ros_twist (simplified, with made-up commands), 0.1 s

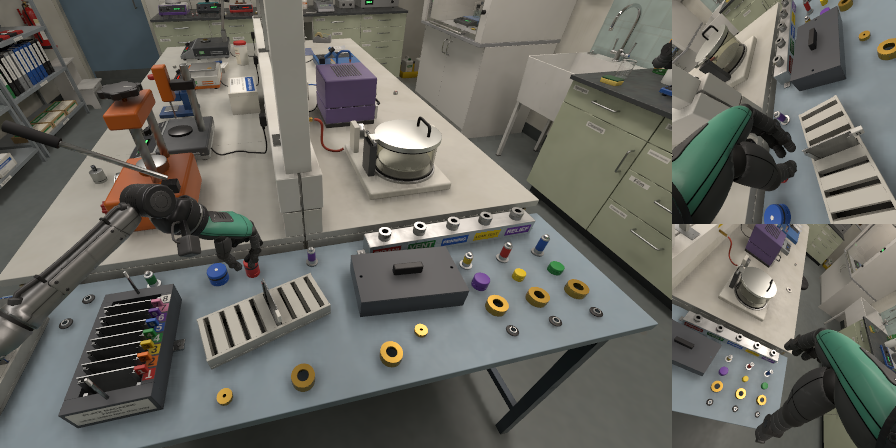R 428 -415 548, 0 0 -100, 100 0 0, 96, tips 15 -12 123, 21 106 124, 4 106 125, -13 107 122, -28 104 102. L 521 166 171, 1 0 -100, -58 82 0, 8, tips 14 -35 124, 24 -59 125, 7 -59 125, -10 -40 66, -21 -39 60. Base. Head -2 41. Camera 85 -3 648, 75 -3 -66, -4 -100 0

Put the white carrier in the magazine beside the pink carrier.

right_twist: {linear: {x: 0.000, y: 0.000, z: 0.000}, angular: {x: 0.00, y: 0.00, z: 0.00}}
right_gripper: {position: 0.096}
right_thumb: {thumb_x: 0.000, thumb_y: 0.000, thumb_z: 0.000}
right_index: {index_x: 0.000, index_y: 0.000, index_z: 0.000}
right_middle: {middle_x: 0.000, middle_y: 0.000, middle_z: 0.000}
right_ring: {ring_x: 0.000, ring_y: 0.000, ring_z: 0.000}
right_little: {little_x: 0.000, little_y: 0.000, little_z: 0.000}
left_twist: {linear: {x: 0.016, y: -0.078, z: -0.130}, angular: {x: 0.01, y: 0.02, z: -0.30}}
left_gripper: {position: 0.008}
left_thumb: {thumb_x: 0.000, thumb_y: 0.000, thumb_z: 0.000}
left_index: {index_x: 0.000, index_y: 0.000, index_z: 0.000}
left_middle: {middle_x: 0.000, middle_y: 0.000, middle_z: 0.000}
left_ring: {ring_x: 0.000, ring_y: 0.000, ring_z: 0.000}
left_little: {little_x: 0.000, little_y: 0.000, little_z: 0.000}
cmd_vel: {linear: {x: 0.000, y: 0.000}, angular: {z: 0.00}}
head: {pan: 0.00, tilt: 0.00}
